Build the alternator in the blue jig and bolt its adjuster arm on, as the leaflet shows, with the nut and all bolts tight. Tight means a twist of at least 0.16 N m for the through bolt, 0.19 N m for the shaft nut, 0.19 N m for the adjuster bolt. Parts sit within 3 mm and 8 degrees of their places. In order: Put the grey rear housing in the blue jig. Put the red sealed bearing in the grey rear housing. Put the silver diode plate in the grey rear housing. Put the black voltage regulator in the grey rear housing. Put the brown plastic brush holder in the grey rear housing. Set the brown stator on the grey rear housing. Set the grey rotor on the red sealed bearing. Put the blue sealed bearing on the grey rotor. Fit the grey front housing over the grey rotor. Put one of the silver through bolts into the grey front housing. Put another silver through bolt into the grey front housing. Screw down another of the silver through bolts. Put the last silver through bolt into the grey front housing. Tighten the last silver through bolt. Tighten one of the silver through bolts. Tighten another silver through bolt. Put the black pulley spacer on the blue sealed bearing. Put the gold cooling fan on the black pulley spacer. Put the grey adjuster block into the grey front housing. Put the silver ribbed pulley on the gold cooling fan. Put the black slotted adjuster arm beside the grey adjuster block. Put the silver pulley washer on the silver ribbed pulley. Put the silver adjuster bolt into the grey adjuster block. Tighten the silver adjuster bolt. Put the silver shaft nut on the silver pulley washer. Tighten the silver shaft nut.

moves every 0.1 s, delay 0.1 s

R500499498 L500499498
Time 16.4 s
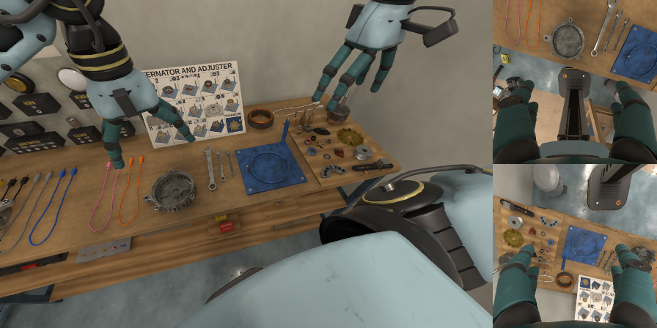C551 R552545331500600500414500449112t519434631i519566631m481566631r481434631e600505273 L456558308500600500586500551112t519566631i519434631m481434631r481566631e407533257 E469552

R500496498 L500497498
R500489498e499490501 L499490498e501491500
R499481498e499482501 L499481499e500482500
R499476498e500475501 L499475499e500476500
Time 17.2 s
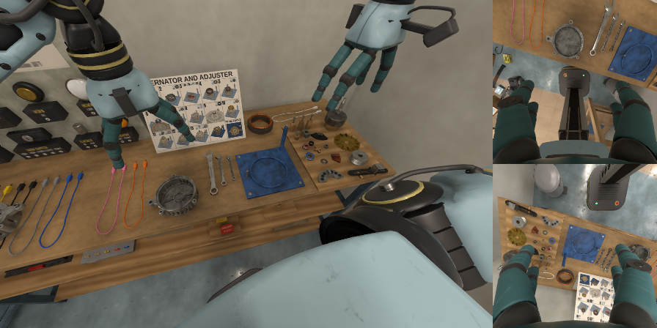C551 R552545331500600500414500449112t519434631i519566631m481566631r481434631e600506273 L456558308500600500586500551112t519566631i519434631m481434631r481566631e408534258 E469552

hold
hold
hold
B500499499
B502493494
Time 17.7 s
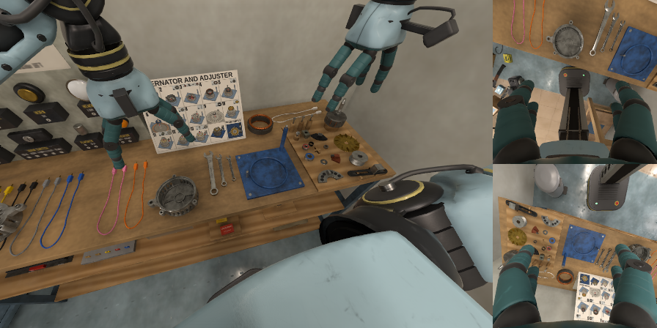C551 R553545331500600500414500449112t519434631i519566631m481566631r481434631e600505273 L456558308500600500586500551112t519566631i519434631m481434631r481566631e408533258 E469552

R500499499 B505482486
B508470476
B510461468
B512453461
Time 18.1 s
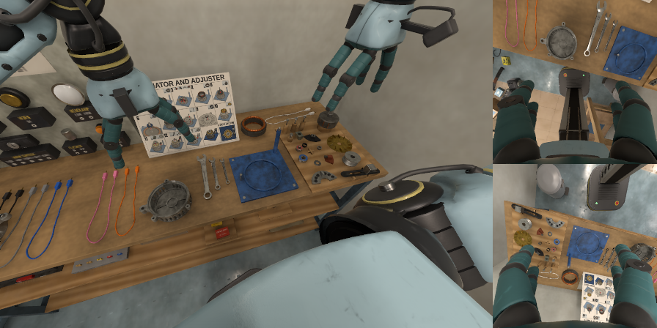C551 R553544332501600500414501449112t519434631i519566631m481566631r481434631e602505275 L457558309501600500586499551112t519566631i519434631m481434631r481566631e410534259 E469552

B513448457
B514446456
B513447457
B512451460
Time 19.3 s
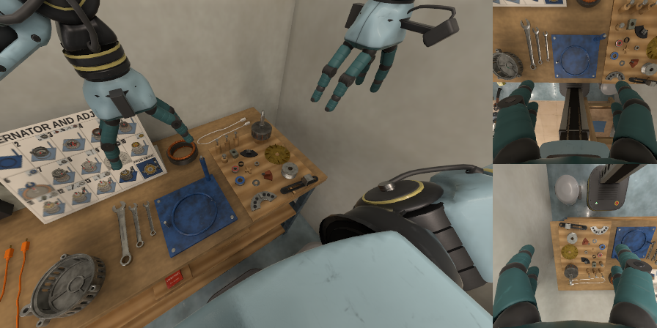C551 R552544331500600500414500449112t519434631i519566631m481566631r481434631e600505273 L456558308500600500586500551112t519566631i519434631m481434631r481566631e408534258 E469552

hold
hold
hold
hold
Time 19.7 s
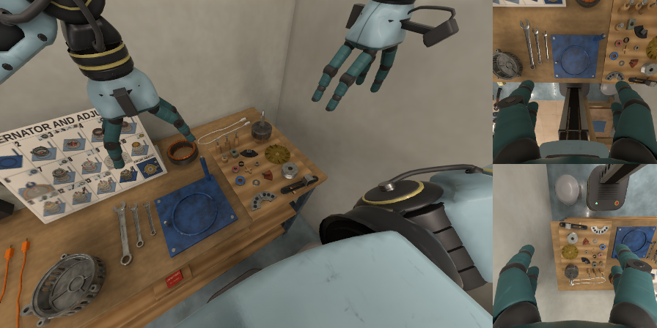C551 R553545331500600500414500449112t519434631i519566631m481566631r481434631e599505273 L456558308500600500586500551112t519566631i519434631m481434631r481566631e407533257 E469552

E506500
E526502
E557505
E586507
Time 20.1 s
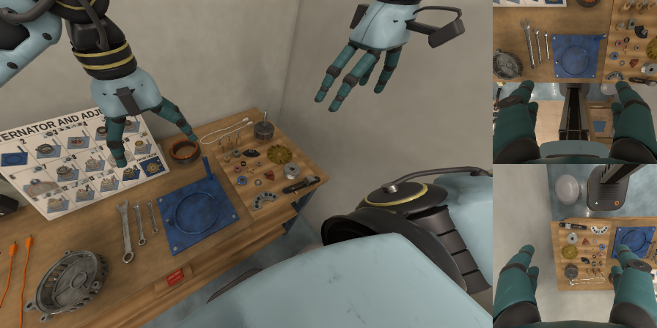C551 R556544330500600500412500452112t519434631i519566631m481566631r481434631e601505270 L459558310500600500588500548112t519566631i519434631m481434631r481566631e409533261 E471552

E600508
E592507
E565505
hold
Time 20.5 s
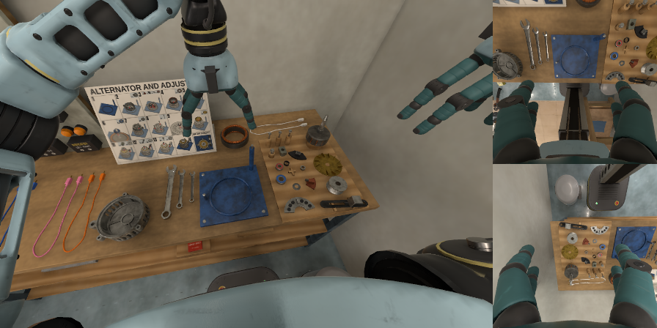C553 R589544302500600500401500489112t519434631i519566631m481566631r481434631e609504230 L491558320500600500599500511112t519566631i519434631m481434631r481566631e426533293 E493554

hold
hold
hold
hold
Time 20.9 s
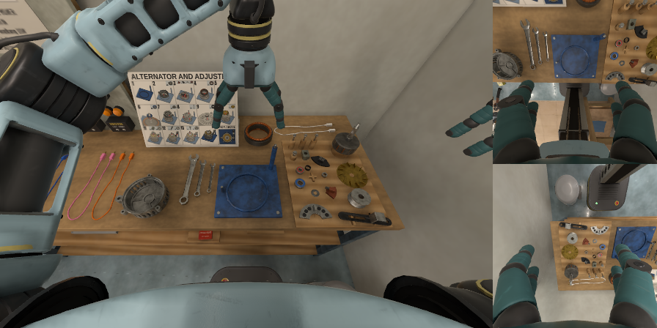C553 R597544291500600500400500501112t519434631i519566631m481566631r481434631e608504217 L502557321500600500600500499112t519566631i519434631m481434631r481566631e434533302 E500554

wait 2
L497500500500499500500
L490501504501495500500
L477503510502489501500e481499497
L460506516504481502500e468499494
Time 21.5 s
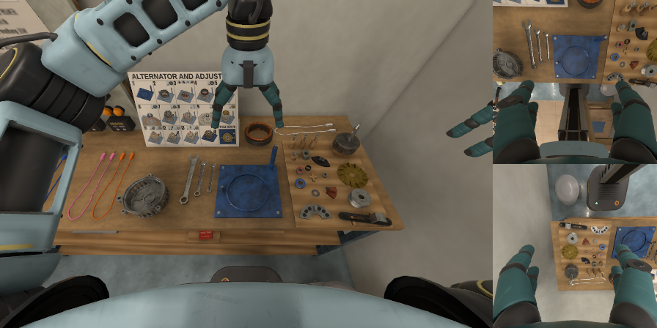C553 R597544291500600500400500501112t519434631i519566631m481566631r481434631e608504217 L501558322500600500600500502112t519566631i519434631m481434631r481566631e434533302 E500554

L443510520505473502500e453497488
L427514521506465502500e443498482
L413518519505459502500e435500474
L404522512505455502500e429503464
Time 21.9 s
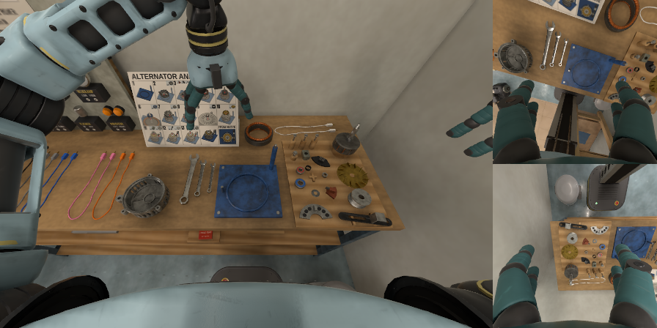C553 R597544291500600500400500501112t519434631i519566631m481566631r481434631e608504217 L482561329497600506594501533112t519566631i519434631m481434631r481566631e420532299 E500554

L399526502503452501500e429505455
L399530491502451500500e431509446
L405533480500451498500e437513440
L415535471499453497500e445516436
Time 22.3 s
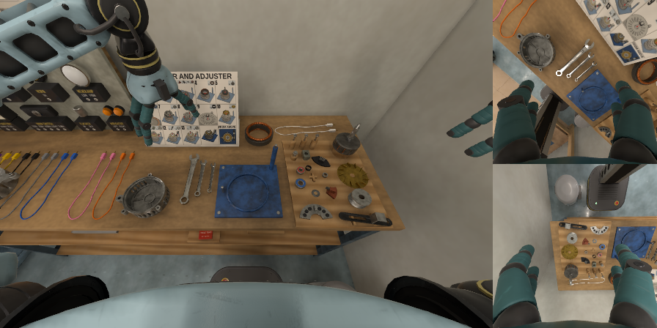C553 R597544291500600500400500501112t519434631i519566631m481566631r481434631e608504217 L450570330493600507563499577112t519566631i519434631m481434631r481566631e396534285 E500554

L428535465498457496500e456519438
L443533464497462495500e466520442
L458528466497468495500e476517450
L471522471497475496500
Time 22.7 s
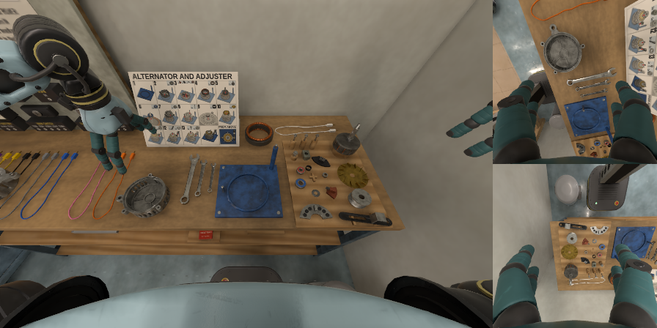C553 R597544291500600500400500501112t519434631i519566631m481566631r481434631e608504217 L427582320497600503520498598112t519566631i519434631m481434631r481566631e380540264 E500554

L483515479498483497500
L491509488
L497504494
hold
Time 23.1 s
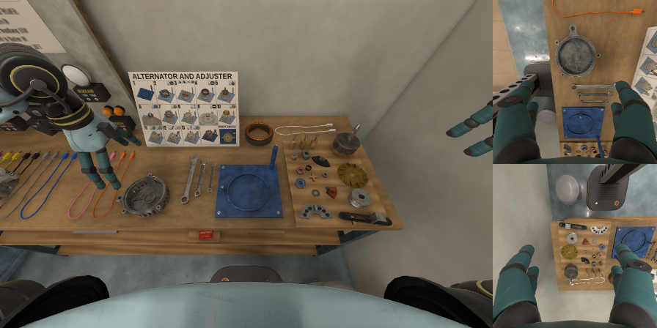C553 R597544291500600500400500501112t519434631i519566631m481566631r481434631e608504218 L421587314500600501501499600112t519566631i519434631m481434631r481566631e376544254 E500554

hold
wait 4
L500499499
L500499498
hold
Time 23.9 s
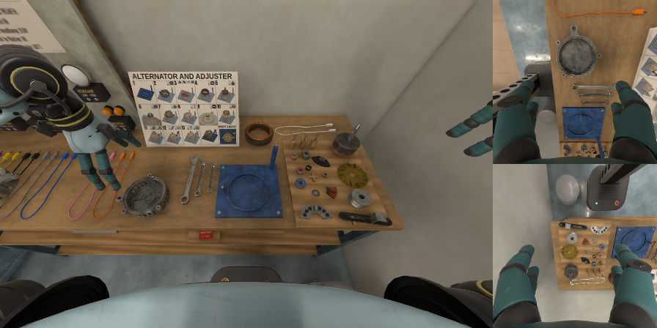C553 R597544291500600500400500501112t519434631i519566631m481566631r481434631e608504217 L421587313500600500501500600112t519566631i519434631m481434631r481566631e375544253 E500554

hold
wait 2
R500501499500499501500
R500507498500496504500
R499515498500491509500e509511498
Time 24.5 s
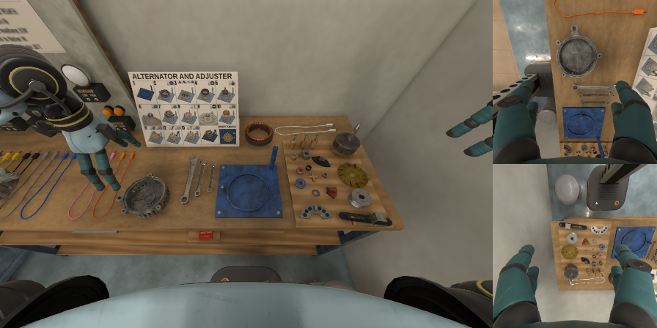C553 R597544291500600500400500500112t519434631i519566631m481566631r481434631e608504217 L421587313500600500501500600112t519566631i519434631m481434631r481566631e375544253 E500554

R496526497500485515500e514518497
R492537497501478522500e520527498
R488545499504472527500e527539500
R485549505509468530500e533554505
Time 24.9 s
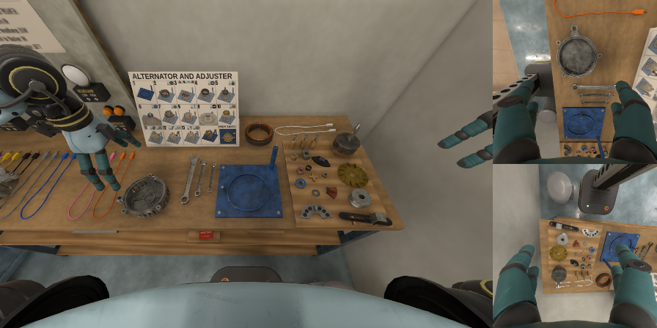C553 R596551291485599499402485486112t519434631i519566631m481566631r481434631e613510217 L421587313500600500501500600112t519566631i519434631m481434631r481566631e375544253 E500554

R478551513513464530500e535565515
R465553520517459529500e533571528
R450552525519453526500e527570545
R442548531521451519500e519565560
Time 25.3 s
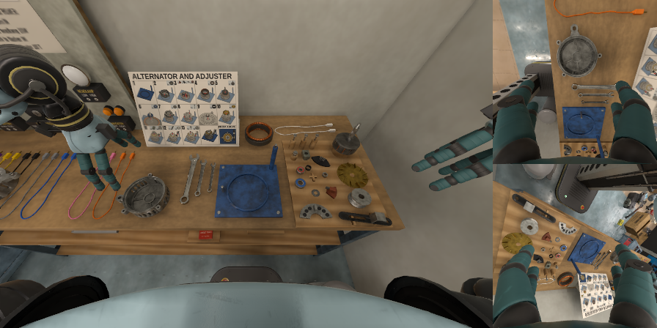C553 R588568295453588498426459447112t519434631i519566631m481566631r481434631e623529221 L421587313500600500501500600112t519566631i519434631m481434631r481566631e375544253 E500554

R443541538521453508500e508553572
R447533542521456497500
R451526544520458488500e487528585
R457519543520460481500e479497579 Le501499500
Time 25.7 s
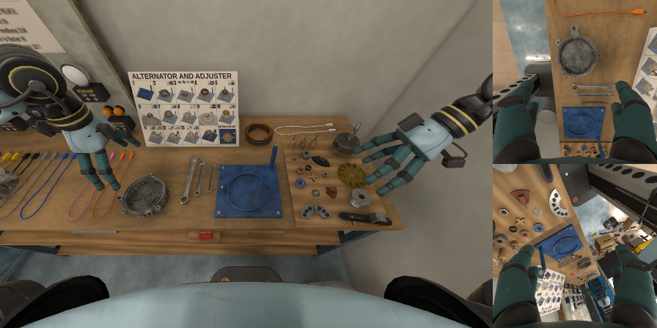C553 R570582306444582487472467410112t519434631i519566631m481566631r481434631e628549242 L421587313500600500501500600112t519566631i519434631m481434631r481566631e375544253 E500554

R464512541521463476500e474476571 Le501499501
R473505537520467472500e472464558
R483500533519472472500e471465547
R490496529516478475500e473466535
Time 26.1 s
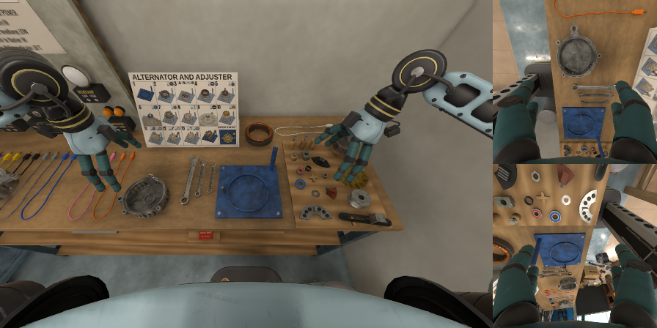C553 R558589320470594486511489401112t519434631i519566631m481566631r481434631e621547267 L421587313500600500501500600112t519566631i519434631m481434631r481566631e375545252 E500554

R496493523513484480500e478472524
R499494516510490485500e484479515
R501495509506494491500
hold
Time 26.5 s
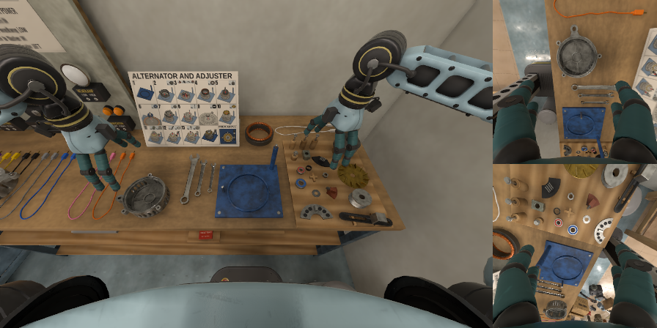C553 R556587328496600497532499405112t519434631i519566631m481566631r481434631e613537276 L421587313500600500501500600112t519566631i519434631m481434631r481566631e375545252 E500554

hold
R501500499
hold
hold
hold
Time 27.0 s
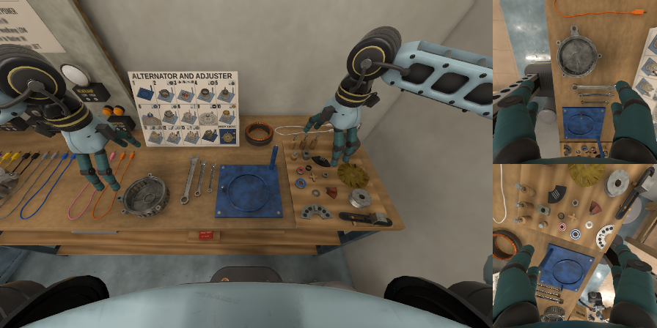C553 R556587330500600500534500406112t519434631i519566631m481566631r481434631e612535277 L421587313500600500501500600112t519566631i519434631m481434631r481566631e375545252 E500554

hold
R501499498
R501499497
hold
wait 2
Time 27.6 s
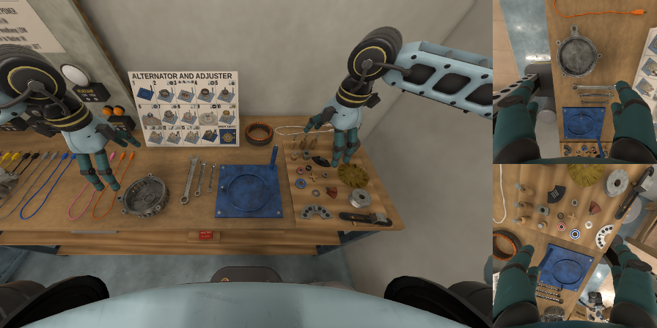C553 R556587329500600500534500406112t519434631i519566631m481566631r481434631e612535277 L421587313500600500501500600112t519566631i519434631m481434631r481566631e375545252 E500554

L497505501498496500500t500498500i500502500m500502500r500497500
L493513503496491500500t500488500i500512500m500512500r500488500
L485527508492481499500t500488500i500512500m500512500r500488500
L477539513488473498500t500489500i500511500m500511500r500489500
L470552517485464496500t500489500i500511500m500511500r500489500
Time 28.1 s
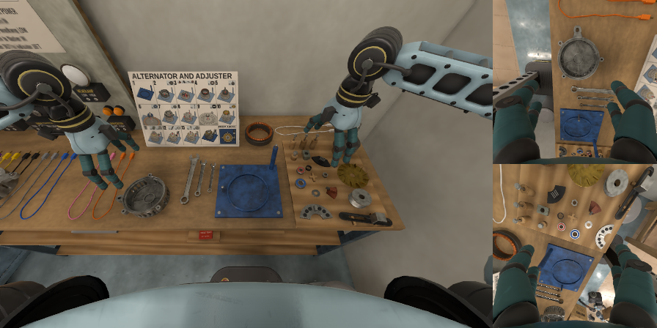C553 R556587329500600500534500406112t519434631i519566631m481566631r481434631e612535277 L419591314500600496492504600099t519557631i519442632m481442632r481558631e375545254 E500554

L464560519483459494500t500489500i500511500m500511500r500489500e506507518
L462564519483457492500t500489500i500511500m500511500r500489500e507508521
L462562518485458491500t500489500i500511500m500511500r500489500
L468554515489464492500t500489500i500511500m500511500r500489500
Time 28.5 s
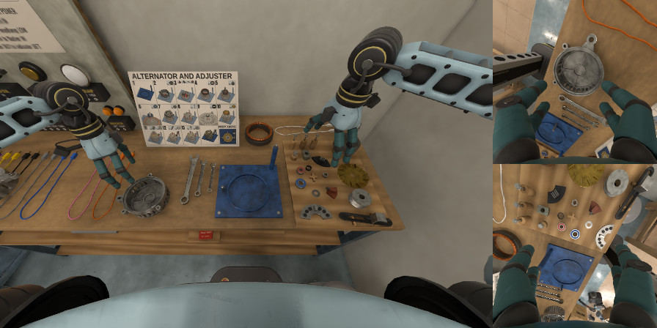C553 R556587329500600500534500406112t519434631i519566631m481566631r481434631e612535277 L409609320513597479453525585074t519544631i519454631m481454631r481546631e377547259 E500554

L475544511493472494500t500489500i500511500m500511500r500489500
L485531506496482496500t500488500i500511500m500511500r500489500
L492521503t500488500i500512500m500512500r500488500
L497511501t500494500i500512500m500512500r500488500
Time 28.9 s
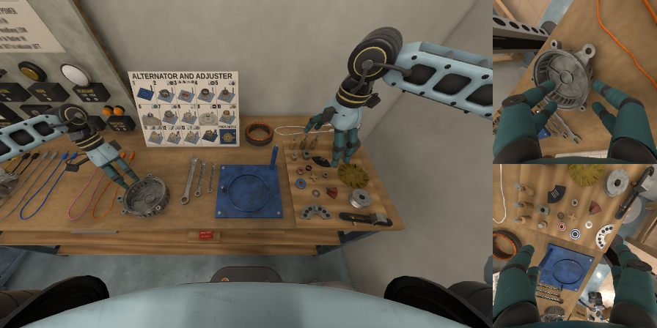C554 R556587329500600500534500406112t519434631i519566631m481566631r481434631e612535277 L400625324529592474430539560049t519531631i519466632m481466632r481534632e380551265 E500554

L500505500t500494500i500506500m500506500r500494500
Li500506499m500506499r500494499
Lt500493499i500508498m500508498r500492498
Lt500498499i500502499m500502499r500498499
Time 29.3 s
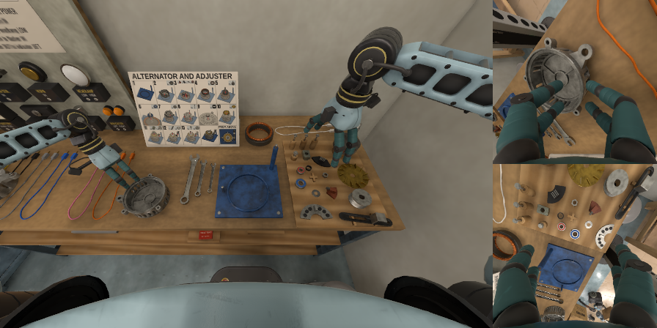C553 R556587329500600500534500406112t519434631i519566631m481566631r481434631e612535277 L399628325531592475429540558031t519522632i519476632m481476632r481524631e380552266 E500554

Li500501500m500501500r500499500
L500501499t500502500
L501504499
L501508499
